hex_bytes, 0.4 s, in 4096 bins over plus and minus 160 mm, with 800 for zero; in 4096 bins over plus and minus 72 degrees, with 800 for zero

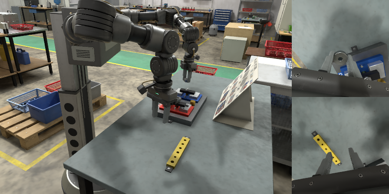R 67 420 694, 0 100 0, -67 0 74, 46. L 277 481 1268, 0 100 0, 45 0 -89, 35. Base. Camera 1422, 1 44 90, 100 -3 0

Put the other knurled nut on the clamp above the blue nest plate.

80080080080080080095B5AEB536F37FD7FC6A0C63800800800
